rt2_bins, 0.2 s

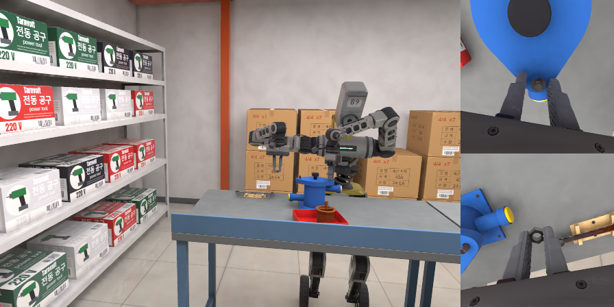R 389 -356 1028, 0 0 -100, -5 -100 0, 16. L 377 -93 1001, 0 0 -100, -97 26 0, 26. Base. Camera 2009 -240 1384, -96 -21 -17, -22 98 1

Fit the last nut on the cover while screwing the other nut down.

0 128 128 128 128 128 128 254 128 128 128 128 128 129 254 128 128 128
